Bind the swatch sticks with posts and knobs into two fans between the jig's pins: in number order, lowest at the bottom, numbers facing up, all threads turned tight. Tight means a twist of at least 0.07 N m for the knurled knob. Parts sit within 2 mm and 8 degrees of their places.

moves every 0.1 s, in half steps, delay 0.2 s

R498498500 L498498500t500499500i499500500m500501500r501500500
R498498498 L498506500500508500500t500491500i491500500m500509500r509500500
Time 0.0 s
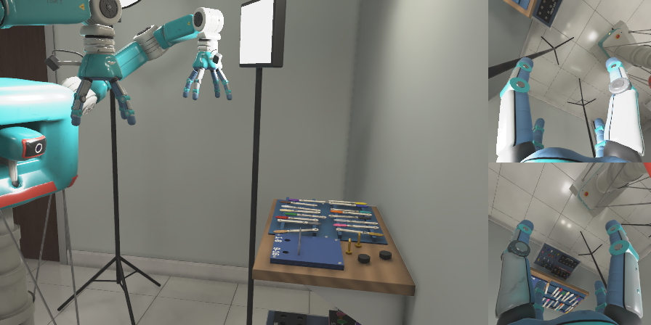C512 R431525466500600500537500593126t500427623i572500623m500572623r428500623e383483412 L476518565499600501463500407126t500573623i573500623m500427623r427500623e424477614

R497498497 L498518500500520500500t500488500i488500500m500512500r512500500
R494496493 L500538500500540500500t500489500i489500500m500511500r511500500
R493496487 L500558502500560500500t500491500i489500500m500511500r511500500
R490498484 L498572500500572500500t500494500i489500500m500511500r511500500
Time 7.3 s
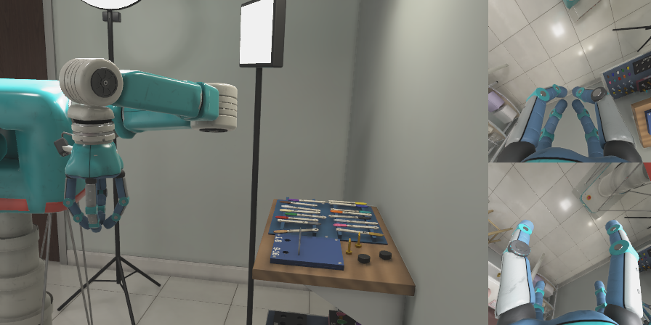C512 R325525411500600500600500494126t500427623i572500623m500572623r428500623e258483442 L444559399500600501489499599016t500515623i514500623m500486623r486500623e486517452

L503496503500498500500 B497441477
B497440483
L500498500 B497438495
B496438494
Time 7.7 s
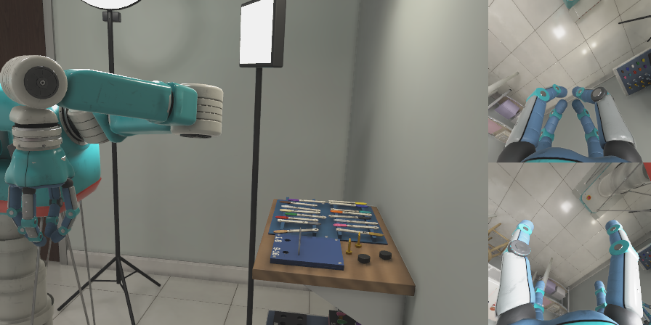C512 R314524413500600500598500483126t500427623i572500623m500572623r428500623e253483449 L431558387500600501500499600016t500515623i514500623m500486623r486500623e481517438

B496439483
L497496503 B497440476
B501439490
B506439511
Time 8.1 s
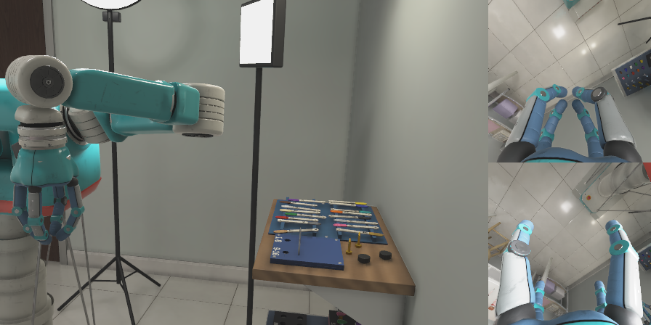C512 R315524414499600500599501483126t500427623i572500623m500572623r428500623e253483450 L432558390500600501499499600016t500515623i514500623m500486623r486500623e480517439

R504496501 L502498502 B510438541
L505498503 B511438560
R505496503 L506496507 B513440570
R502496502 B515442577
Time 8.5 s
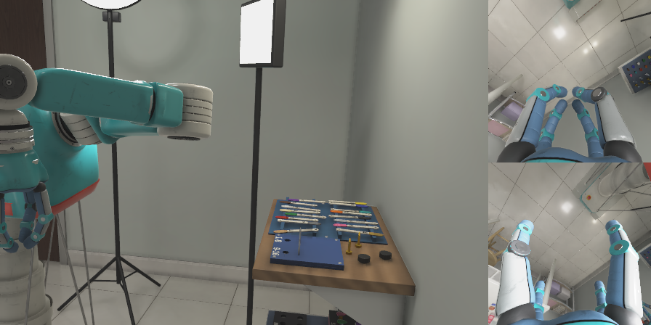C512 R314525411500600501598500483126t500427623i572500623m500572623r428500623e253483446 L430559385501600501500499600016t500515623i514500623m500486623r486500623e481517438

B517444586
L502500500 B520446594
R502498502 B521449598
L502498500 B520452602
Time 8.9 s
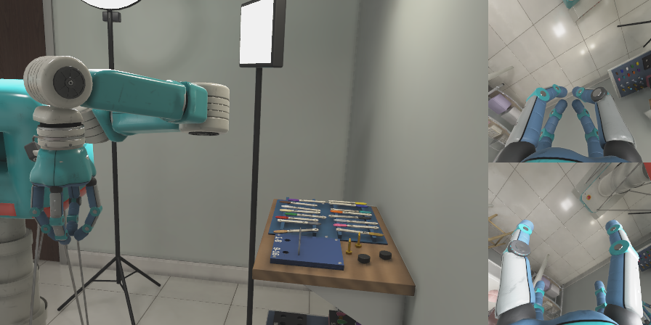C512 R327524401500600500600500498126t500427623i572500623m500572623r428500623e263483425 L446559394500600501485499599016t500515623i514500623m500486623r486500623e489517455

B520455606
B520458607
R502498500500498500500 B520462608
B520466611
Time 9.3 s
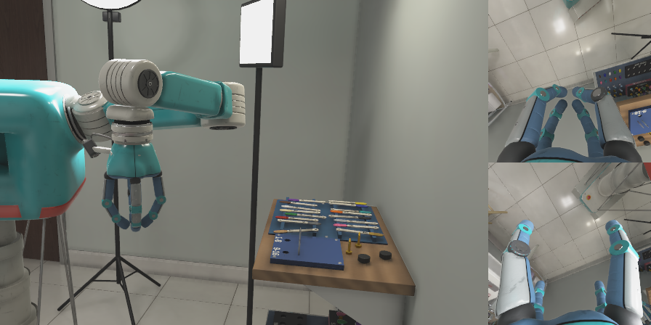C512 R349524390500600500598500520126t500427623i572500623m500572623r428500623e281483399 L467558410500600501464499593016t500515623i514500623m500486623r486500623e494517478

L502498502 B519469610
B519473607
B520477604
B520480601
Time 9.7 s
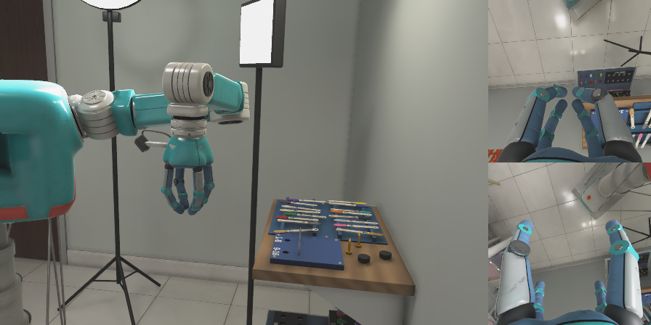C512 R374524385499600500590500543126t500427623i572500623m500572623r428500623e306483377 L484559432500600501442499582016t500515623i514500623m500486623r486500623e494517505

B519483598
B517486591
B516489583
L500498500 B515491573
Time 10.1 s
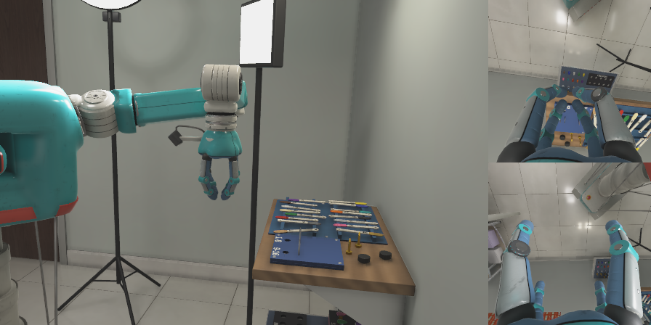C512 R397524384499600500579500561126t500427623i572500623m500572623r428500623e332483362 L494559454500600501426499568016t500515623i514500623m500486623r486500623e489517527

B513493562
L500498498 B511495551
R498496502500502500500 B509497537
R496496501 B507498524
